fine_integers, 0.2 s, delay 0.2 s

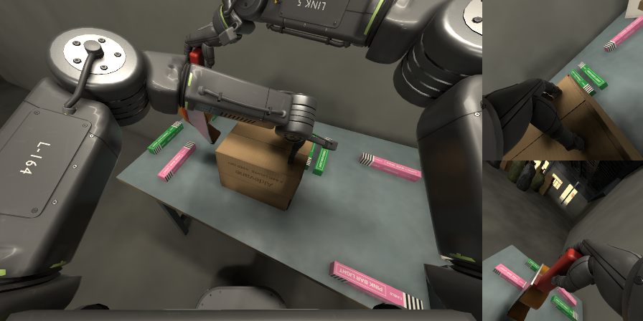R 584 106 378, 9 23 -97, 40 88 25, 16, tips 13 24 105, 20 52 105, 6 53 105, -8 36 47, -18 35 43. L 488 -155 203, 3 -2 -100, -91 42 -3, 81, tips 13 10 102, 17 -89 104, 4 -91 105, -11 -90 102, -24 -87 86. Base. Head 0 50. Camera 130 1 578, 64 0 -77, 0 -100 0
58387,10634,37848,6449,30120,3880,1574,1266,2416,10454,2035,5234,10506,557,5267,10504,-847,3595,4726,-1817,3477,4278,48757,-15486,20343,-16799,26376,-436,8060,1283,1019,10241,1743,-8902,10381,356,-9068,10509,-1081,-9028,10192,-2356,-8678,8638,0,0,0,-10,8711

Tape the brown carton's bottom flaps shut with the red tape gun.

56414,7418,37666,6576,30594,1919,75,1557,6110,8559,1743,3557,9811,385,3084,9124,-888,3524,4680,-1785,3480,4274,48681,-15501,19440,-16863,26380,-315,7236,1658,684,10338,1744,-8884,10387,339,-8113,10776,-1140,-9046,10175,-2376,-8792,8565,10,3,-1,-14,8711
